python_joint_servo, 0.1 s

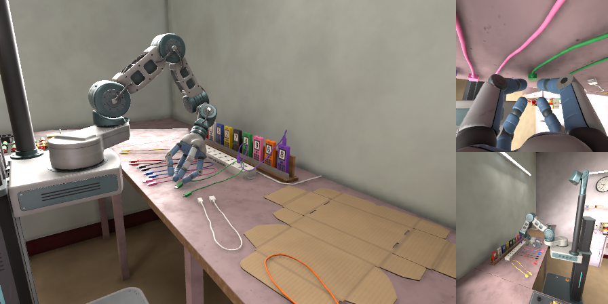R joints -39 40 45 115 45 56 74, 349 -52 42, -66 -39 -65, -3 -84 54, 33, tips 0 -26 158, 26 0 157, 0 26 158, -26 0 157. Torso joints 579. Base. Camera -41 -921 416, 54 79 -30, 83 -56 1
arm.servo_j([-0.687, 0.695, 0.793, 2.016, 0.787, 0.975, 1.290])
arm.gripper.move(0.033)
arm.move_thumb(0.000, -0.026, 0.158)
arm.move_index(0.026, 0.000, 0.157)
arm.move_middle(0.000, 0.026, 0.158)
arm.move_ring(-0.026, 0.000, 0.157)
torso.move(0.579)
base.move(0.000, 0.000, 0.000)

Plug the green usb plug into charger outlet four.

arm.servo_j([-0.689, 0.700, 0.821, 2.005, 0.770, 0.961, 1.308])
arm.move_middle(0.000, 0.026, 0.157)
arm.move_ring(-0.026, 0.000, 0.158)
